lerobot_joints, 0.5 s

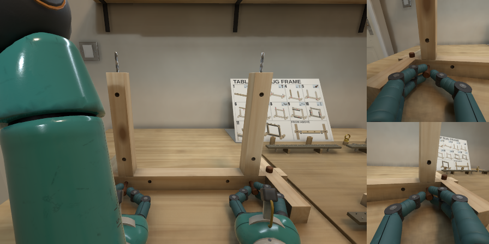R joints 11 10 -34 102 -72 -54 163, 504 -156 25, 96 -25 -8, -24 -96 11, 4, tips 0 -12 145, 12 9 147, -12 11 147. L joints 100 4 -146 100 31 -107 -104, 499 129 25, 96 27 -8, 26 -96 -11, 5, tips 0 12 145, 12 -9 147, -12 -10 147. Torso joints 470. Base. Head 0 15. Camera 201 0 269, 96 0 -27, 0 -100 0
{"right_j1.pos": 10.9, "right_j2.pos": 10.1, "right_j3.pos": -33.9, "right_j4.pos": 101.9, "right_j5.pos": -72.3, "right_j6.pos": -53.8, "right_j7.pos": 162.9, "right_grip.pos": 3, "right_thumb_x.pos": 0.0, "right_thumb_y.pos": -11.8, "right_thumb_z.pos": 145.1, "right_index_x.pos": 11.5, "right_index_y.pos": 8.7, "right_index_z.pos": 146.6, "right_middle_x.pos": -11.5, "right_middle_y.pos": 10.7, "right_middle_z.pos": 146.5, "left_j1.pos": 100.0, "left_j2.pos": 4.3, "left_j3.pos": -146.0, "left_j4.pos": 99.7, "left_j5.pos": 30.6, "left_j6.pos": -107.4, "left_j7.pos": -104.0, "left_grip.pos": 4, "left_thumb_x.pos": 0.0, "left_thumb_y.pos": 12.0, "left_thumb_z.pos": 144.8, "left_index_x.pos": 11.5, "left_index_y.pos": -9.0, "left_index_z.pos": 147.0, "left_middle_x.pos": -11.5, "left_middle_y.pos": -10.3, "left_middle_z.pos": 146.8, "t1.pos": 470.5, "forward.pos": 0.0, "left.pos": 0.0, "turn_left.pos": 0.0, "pan.pos": 0.0, "tilt.pos": 15.4}

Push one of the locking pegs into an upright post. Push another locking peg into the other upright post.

{"right_j1.pos": 12.4, "right_j2.pos": 8.0, "right_j3.pos": -32.5, "right_j4.pos": 100.1, "right_j5.pos": -71.7, "right_j6.pos": -55.9, "right_j7.pos": 161.4, "right_grip.pos": 0, "right_thumb_x.pos": 0.0, "right_thumb_y.pos": -6.8, "right_thumb_z.pos": 143.1, "right_index_x.pos": 11.5, "right_index_y.pos": 6.9, "right_index_z.pos": 145.5, "right_middle_x.pos": -11.5, "right_middle_y.pos": 5.9, "right_middle_z.pos": 144.6, "left_j1.pos": 100.0, "left_j2.pos": 5.1, "left_j3.pos": -143.9, "left_j4.pos": 97.1, "left_j5.pos": 33.6, "left_j6.pos": -105.4, "left_j7.pos": -106.4, "left_grip.pos": 0, "left_thumb_x.pos": 0.0, "left_thumb_y.pos": 7.0, "left_thumb_z.pos": 142.8, "left_index_x.pos": 11.5, "left_index_y.pos": -7.1, "left_index_z.pos": 145.9, "left_middle_x.pos": -11.5, "left_middle_y.pos": -4.3, "left_middle_z.pos": 144.8, "t1.pos": 470.4, "forward.pos": 0.2, "left.pos": 0.0, "turn_left.pos": 0.0, "pan.pos": -0.1, "tilt.pos": 15.4}
